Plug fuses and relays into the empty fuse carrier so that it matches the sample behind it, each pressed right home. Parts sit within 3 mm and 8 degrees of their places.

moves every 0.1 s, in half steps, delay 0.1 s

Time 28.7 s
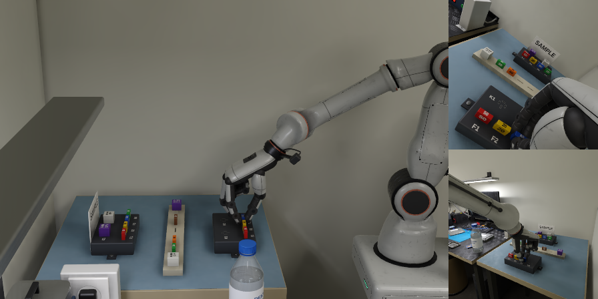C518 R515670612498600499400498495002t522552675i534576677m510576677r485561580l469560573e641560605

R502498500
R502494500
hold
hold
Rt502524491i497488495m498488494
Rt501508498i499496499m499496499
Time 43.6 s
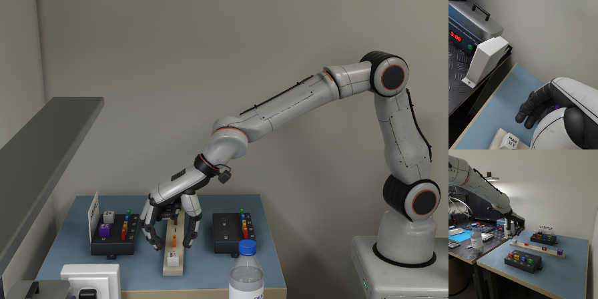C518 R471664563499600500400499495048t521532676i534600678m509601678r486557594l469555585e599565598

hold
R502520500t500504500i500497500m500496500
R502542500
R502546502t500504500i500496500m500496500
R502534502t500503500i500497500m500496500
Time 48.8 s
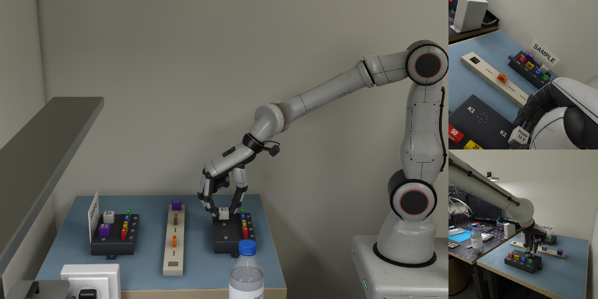C518 R502667616500600500401500489023t522544676i533588678m509587677r486560579l469559572e627560607

R502528500t502534488i498483494m499483493
R502534500
R502542500t504536487m499483493l501500500
R502540500
R504530501
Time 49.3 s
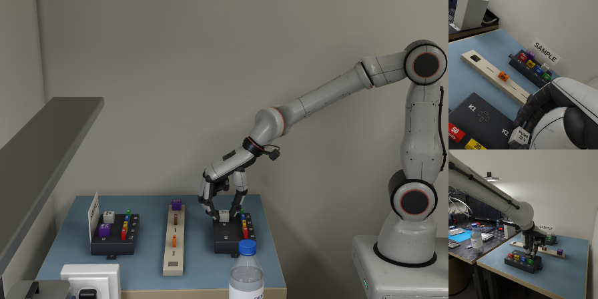C518 R502670616499600500401499489021t522543676i534586677m509585677r486561580l469559573e626560608

R502514500
R502498500
R502496500
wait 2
Rt502519495i498492498m500491497
Rt500499500i500499500m500499500
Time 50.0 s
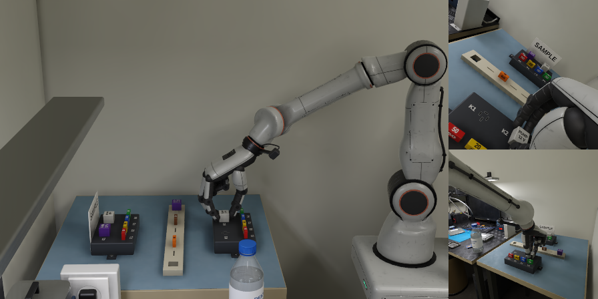C518 R502669616500600500401500489022t522543676i534587677m509586677r486561580l469559573e626560608

Ri500501500m500501500
Rt500499500i500501500m500501500
Rt500499500i500502500m500502500
Rt500498500i500503500m500502500
Rt500492500i500509500m500510500r500497504l501498503
R500498500t500491500i500510500m500512500r500496505l501496505
Rt500494500r500498509l501498508
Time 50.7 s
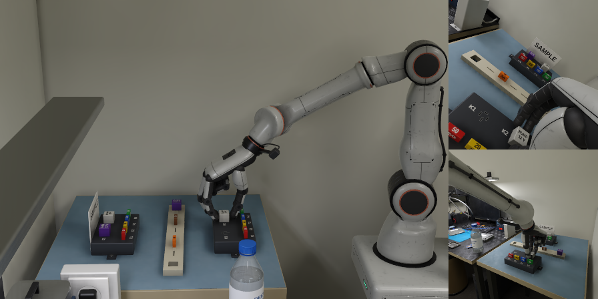C518 R502669616500600500401500489033t521538677i534593678m509592678r486560581l469558573e626560608

Rl500500505
Ri500501500r500500503l500500503
Rr500500503l500500502
Rl501499503
Rr500500503l501500503
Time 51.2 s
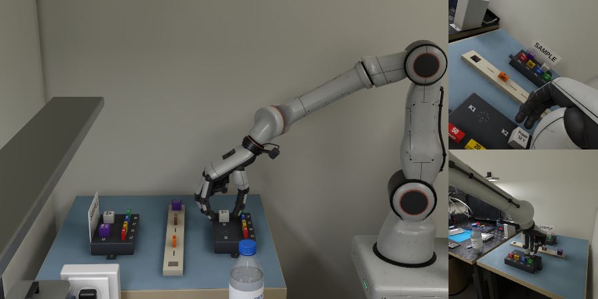C518 R502669616500600500401500489048t521532677i534600678m509601678r486558590l469556582e626560608

Rr500500502
R502498500r500499502
R502488500
R502470500
R488458511
R466456530
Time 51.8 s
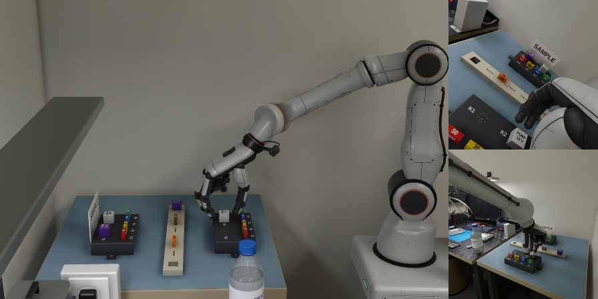C518 R502666616500600500401500489048t521532677i534600678m509601678r486557594l470556584e628560607

R443468549500502500500
R429484559500504500500
R425496562500504500500
R420498566500504502500
R424500564500504502500
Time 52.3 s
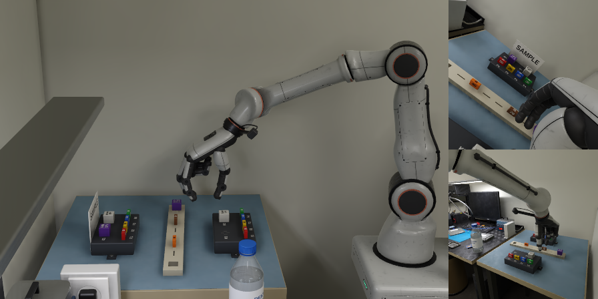C518 R486659629501600500400501491048t521532677i534600678m509601678r486557594l470556584e614561611

R424502564502504502500
R436510556
R454524538
R475524521501502504500
R491512509
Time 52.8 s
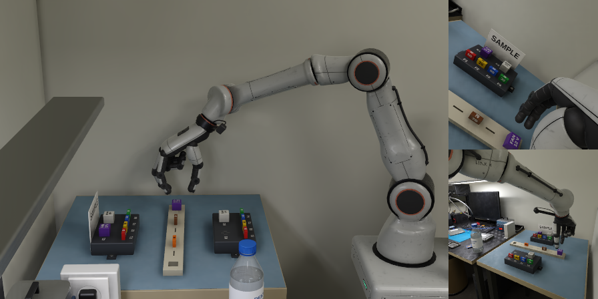C518 R469661644501600499400501493048t521532677i534600678m509601678r486557594l470556584e594568619

hold
R502498498
hold
hold
R502520498500502500500t500504500i500498500m500497500
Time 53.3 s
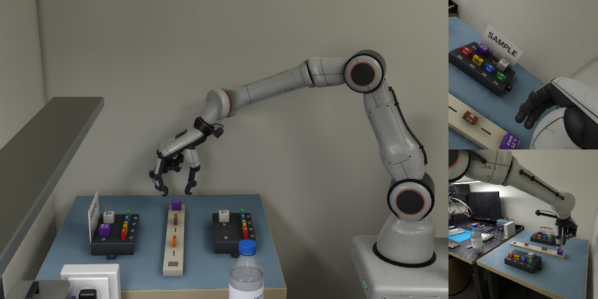C518 R467664645500600500400500494048t521532677i534600678m509601678r486557594l470556584e593568620

R500542498t500506500i500496500m500495500
R500546498498502500500t500506500m500495500
R502534500t500505500i500496500m500495500
R504518503t500505500i500496500m500495500
R502508500t500505500i500496500m500495500
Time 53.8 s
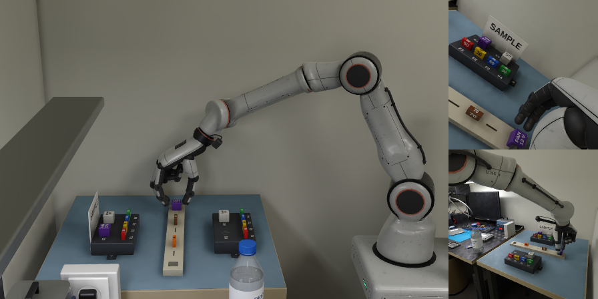C518 R466672645500600499400500496037t522538677i534597678m509596678r486557594l470556584e591569621

Rt500505500i500496500m500495500
Rt500504500i500496500m500495500
Rt499500500i500496500m500499500
Ri500495500
Rt500506499i499499500m500497499
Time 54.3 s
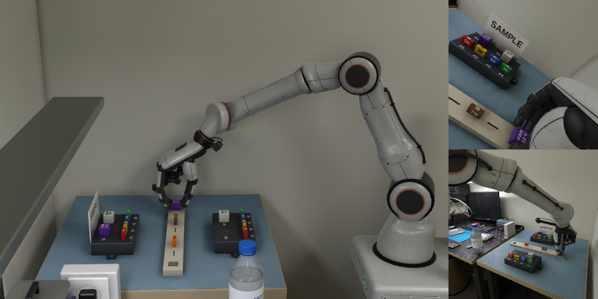C518 R466674645500600499400500496026t522543677i534590678m509589679r486557594l470556584e590570621

Rt501514497i499498499m500493498r500501497l500500497
R502496500t502520495i499495498m499491497r500500496l501500496
R502476500t502519494i499492497m499490496r500500496
R504452499500502500500t502519494i499491497m499489496r500500496l501501496
R512440489500516500500r499500496
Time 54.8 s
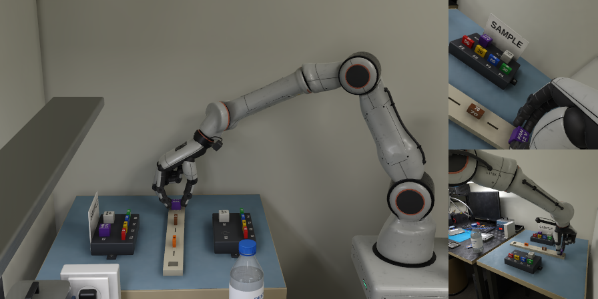C518 R466674645500600499400500496023t522545677i534590678m509589678r486557590l470556581e591569621

R517444478500532500500r499500496l501501497
R522452471500538500500r500501496l500501497
R527468463500538500500
R532482460502536498500r500501496l500501497
R534488458502536498500
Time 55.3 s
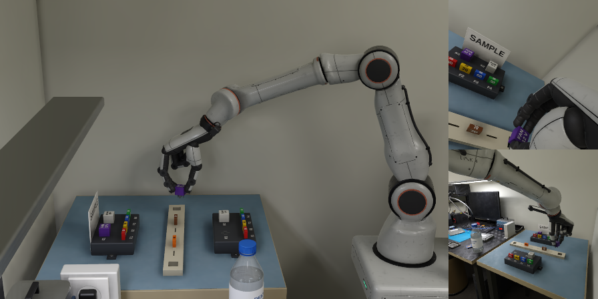C518 R471659639499600499403500523022t522545677i534590678m509589678r486558584l470558576e602564614

R534492456500538500500t501519495r499501497l500501498
R537496453500538498500
R541500449500542498500r499502499l500501499
R547500440500550498500
R551500434500556498500r500502499
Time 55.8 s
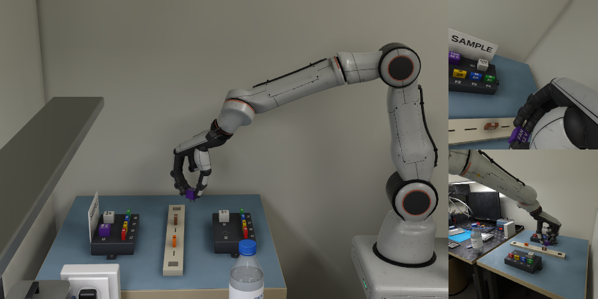C518 R480657627499600499418499557022t522545677i534589678m509588678r486559580l469559573e611562608

R554500433500556498500
R554502431498558498500
R554500433499558496500
R554504433499558494500
R552514432499556496500
